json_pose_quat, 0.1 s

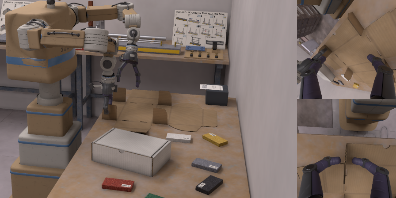R 327 -151 36, 0 0 -100, 0 100 0, 25, tips 0 -21 130, 0 21 131. L 384 45 126, -1 -49 -87, 62 68 -39, 110, tips 0 63 146, 0 -63 147. Base. Camera 715 -2002 786, -10 94 -34, 99 12 3
{"right": {"position": [0.327, -0.151, 0.036], "rotation": [0.002, -0.001, 1.000, 0.001], "gripper": 0.025, "thumb": [0.000, -0.021, 0.130], "index": [0.000, 0.021, 0.131]}, "left": {"position": [0.384, 0.045, 0.126], "rotation": [0.078, 0.317, 0.914, -0.239], "gripper": 0.110, "thumb": [0.000, 0.063, 0.146], "index": [0.000, -0.063, 0.147]}, "base": [0.000, 0.000, 0.000]}

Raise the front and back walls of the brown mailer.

{"right": {"position": [0.327, -0.152, 0.035], "thumb": [0.000, -0.021, 0.129]}, "left": {"position": [0.396, 0.022, 0.119], "rotation": [0.096, 0.393, 0.885, -0.229], "gripper": 0.104, "thumb": [0.000, 0.063, 0.147], "index": [0.000, -0.059, 0.148]}, "base": [0.000, 0.000, 0.001]}
